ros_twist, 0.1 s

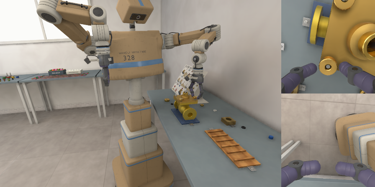R 326 -247 316, 0 0 -100, -97 23 0, 18, tips 0 -18 131, 0 17 131. L 332 293 165, -1 0 -100, -100 0 1, 31, tips 0 24 146, 0 -24 146. Base. Camera 1005 -331 504, -88 33 -34, 36 93 -5

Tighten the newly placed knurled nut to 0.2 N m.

right_twist: {linear: {x: 0.000, y: 0.000, z: 0.000}, angular: {x: 0.00, y: 0.00, z: 0.00}}
right_gripper: {position: 0.018}
right_thumb: {thumb_x: 0.000, thumb_y: 0.000, thumb_z: 0.000}
right_index: {index_x: 0.000, index_y: 0.000, index_z: 0.000}
left_twist: {linear: {x: 0.002, y: 0.005, z: -0.008}, angular: {x: 0.02, y: 0.01, z: -0.03}}
left_gripper: {position: 0.024}
left_thumb: {thumb_x: 0.000, thumb_y: 0.000, thumb_z: 0.000}
left_index: {index_x: 0.000, index_y: 0.000, index_z: 0.000}
cmd_vel: {linear: {x: 0.000, y: 0.000}, angular: {z: 0.00}}
